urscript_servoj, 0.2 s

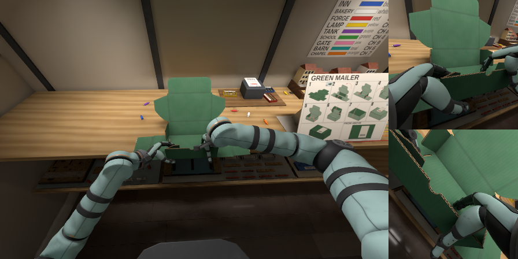R joints 65 43 -63 110 75 -98 99, 479 -76 873, -16 -1 -99, 98 14 -16, 81, tips 12 -16 99, 18 88 105, 4 90 105. L joints 17 25 -19 119 58 -66 71, 458 61 889, 0 -79 -62, -100 0 -1, 50, tips 13 -9 104, 18 -74 105, 4 -70 105. Torso joints 238. Base. Head -3 39. Camera 143 -4 1364, 69 -4 -72, -5 -100 1
servoj([1.1377, 0.7550, -1.0938, 1.9181, 1.3087, -1.7113, 1.7266]) # right
rq_move(0) # right
set_thumb([0.012, -0.016, 0.099]) # right
set_index([0.018, 0.088, 0.105]) # right
set_middle([0.004, 0.090, 0.105]) # right
servoj([0.3009, 0.4291, -0.3263, 2.0725, 1.0194, -1.1575, 1.2479]) # left
rq_move(97) # left
set_thumb([0.013, -0.009, 0.104]) # left
set_index([0.018, -0.074, 0.105]) # left
set_middle([0.004, -0.070, 0.105]) # left
set_torso([0.238])
set_base([0.000, 0.000, 0.0000])
set_head([-0.0517, 0.6794])

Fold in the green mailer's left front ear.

servoj([1.1327, 0.7471, -1.0957, 1.8849, 1.3405, -1.6953, 1.6954]) # right
rq_move(9) # right
set_thumb([0.011, -0.014, 0.100]) # right
set_index([0.018, 0.089, 0.104]) # right
set_middle([0.005, 0.083, 0.107]) # right
servoj([0.3068, 0.4150, -0.3379, 2.0722, 1.0047, -1.1719, 1.2687]) # left
rq_move(130) # left
set_thumb([0.013, -0.018, 0.104]) # left
set_index([0.018, -0.073, 0.105]) # left
set_middle([0.004, -0.060, 0.105]) # left
set_base([0.000, 0.000, 0.0001])
